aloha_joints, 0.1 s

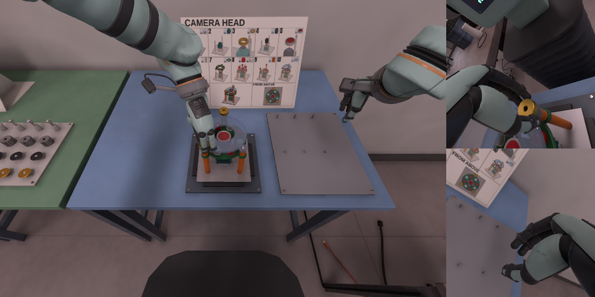R joints 124 90 -113 132 -136 82 -112, 448 -288 203, 0 0 -100, 94 -35 0, 23, tips 13 22 105, 20 57 105, 5 57 105. L joints 136 30 -140 93 -150 -76 -111, 397 45 152, 0 0 -100, 87 50 0, 22, tips 14 -21 105, 21 -56 106, 6 -57 106. Torso joints 251. Base. Head 0 48. Camera 131 -2 509, 58 0 -82, 0 -100 0
[2.366, 0.518, -2.449, 1.619, -2.618, -1.330, -1.933, 0.28, 0.014, -0.021, 0.105, 0.021, -0.056, 0.106, 0.006, -0.057, 0.106, 2.162, 1.576, -1.972, 2.311, -2.370, 1.433, -1.957, 0.28, 0.013, 0.022, 0.105, 0.020, 0.057, 0.105, 0.005, 0.057, 0.105, 0.251, 0.000, 0.000, 0.000, -0.001, 0.839]

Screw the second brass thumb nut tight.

[2.366, 0.517, -2.449, 1.619, -2.618, -1.328, -1.933, 0.34, 0.014, -0.018, 0.105, 0.021, -0.059, 0.106, 0.006, -0.060, 0.106, 2.163, 1.577, -1.972, 2.312, -2.370, 1.434, -1.957, 0.28, 0.013, 0.022, 0.105, 0.020, 0.058, 0.105, 0.005, 0.058, 0.105, 0.251, 0.000, 0.000, 0.000, -0.002, 0.837]
